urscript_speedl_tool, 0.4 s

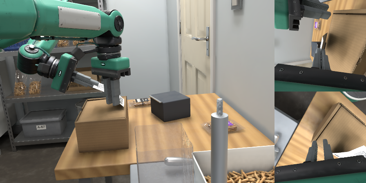R -84 217 718, -1 100 0, -73 -1 69, 16. L -149 191 816, 89 45 2, -45 89 0, 0. Base. Camera 1146, -2 26 96, 100 7 0

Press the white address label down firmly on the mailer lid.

speedl(in_tool([-0.052, 0.049, 0.005, 0.00, 0.00, 0.00]), a=5) # right
rq_move(218) # right
speedl(in_tool([0.003, 0.044, -0.004, 0.02, 0.01, -0.02]), a=5) # left
rq_move(255) # left
set_base([0.000, 0.000, 0.000])
